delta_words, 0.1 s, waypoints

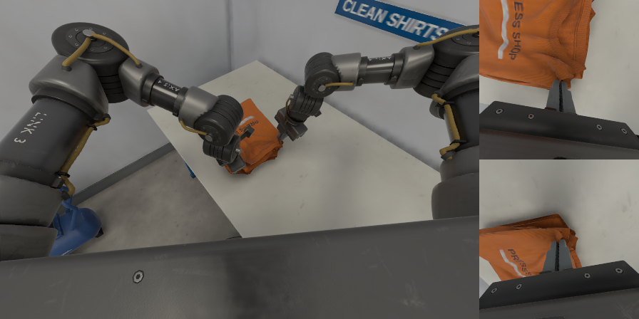R 165 522 432, -11 98 17, 53 21 -83, 3. L -15 521 324, 13 92 37, 52 26 -82, 3. Base. Head -5 58. Camera 645, 0 85 53, 100 0 0

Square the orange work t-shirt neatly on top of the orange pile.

R right 6 up 1 tipaway 1 tipleft 1 close 3 L left 2 near 7 tipaway 0 close 2 B500500500 E497502
